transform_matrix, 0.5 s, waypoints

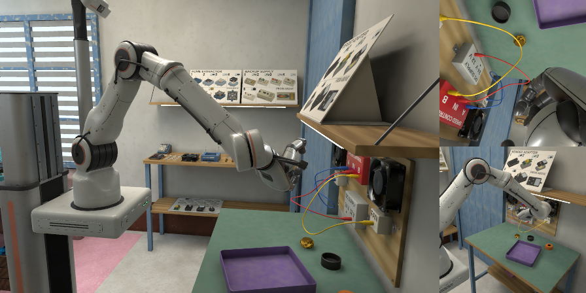R 733 -12 1107, 56 79 26, -6 34 -94, 28, tips 24 32 155, 23 101 157, 9 62 105, -14 57 94, -30 56 85. Base. Camera 606 -910 1297, -13 98 -18, 99 14 1
matrix: 0.828 -0.056 0.557 0.733 -0.508 0.344 0.790 -0.012 -0.236 -0.937 0.257 1.107; gripper: 0.028; thumb: 0.024 0.032 0.155; index: 0.023 0.101 0.157; middle: 0.009 0.062 0.105; ring: -0.014 0.057 0.094; little: -0.030 0.056 0.085
base: 0.000 0.000 0.000

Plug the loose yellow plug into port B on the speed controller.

matrix: 0.835 -0.058 0.548 0.715 -0.499 0.343 0.796 -0.013 -0.234 -0.938 0.257 1.113; thumb: 0.023 0.032 0.155; index: 0.023 0.100 0.157; ring: -0.014 0.058 0.093; little: -0.030 0.056 0.084
